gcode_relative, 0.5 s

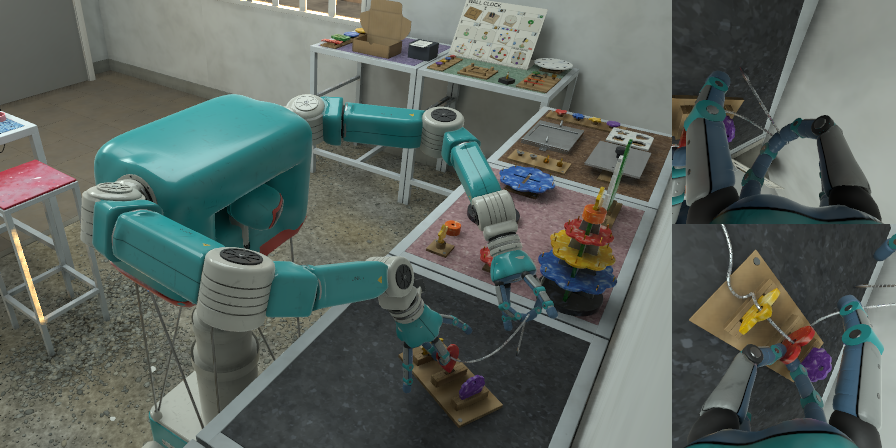R 561 -5 58, 44 28 -85, 84 -46 28, 0, tips 0 -6 122, 75 0 122, 0 8 123, -83 0 119. L 679 103 132, 60 -47 -65, 62 78 2, 0, tips 0 4 112, 75 0 121, 0 -4 113, -75 0 122. Base. Camera 796 -757 817, -45 72 -53, 84 55 3

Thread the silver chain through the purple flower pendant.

T1 G91 G1 X6.9 Y-4.0 Z-2.1 A5.2 B9.5 C0.5 S0.0
